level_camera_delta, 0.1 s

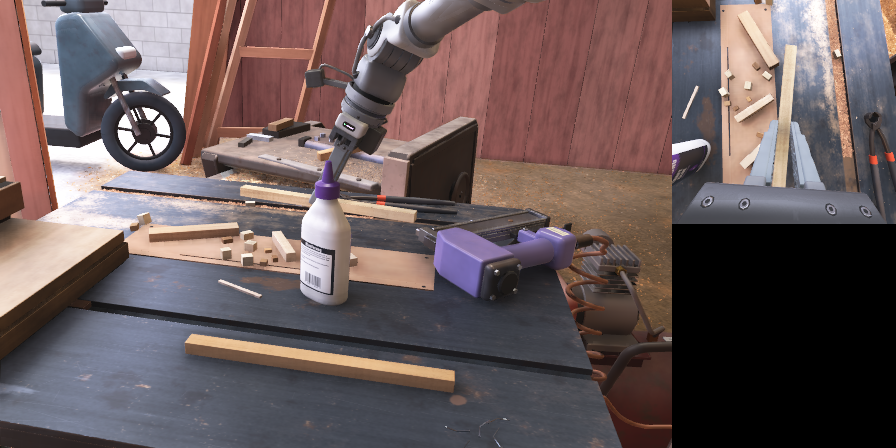R -12 280 827, -38 91 13, 33 0 94, 17. Camera 1134, 1 37 93, 100 -4 0

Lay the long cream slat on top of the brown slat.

R499446471500498500483
